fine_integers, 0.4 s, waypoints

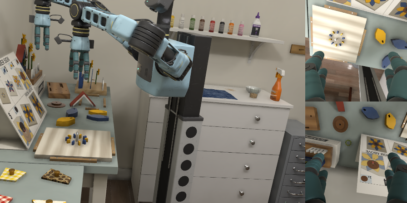R 545 -163 1152, 0 0 -100, 0 100 0, 112, tips 19 -66 131, 19 66 131, -19 66 131, -19 -66 131. L 429 147 1102, 0 0 -100, 0 -100 0, 112, tips 19 66 131, 19 -66 131, -19 -66 131, -19 66 131. Base. Camera 632 1396 1355, -37 -89 -26, -93 35 12
54537,-16255,115224,0,-31396,7,11170,1857,-6583,13116,1857,6567,13122,-1857,6567,13122,-1857,-6567,13122,42932,14725,110207,31414,8,-32,11170,1857,6610,13104,1857,-6606,13105,-1857,-6606,13105,-1857,6614,13101,0,0,0

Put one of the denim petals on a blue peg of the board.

54538,-16248,115220,3,-31395,10,11170,1857,-6583,13116,1857,6567,13122,-1857,6567,13122,-1857,-6567,13122,42705,12808,108891,31307,-2535,-51,9030,1856,5232,13140,1857,-5278,13137,-1857,-5278,13137,-1857,5284,13134,0,0,0
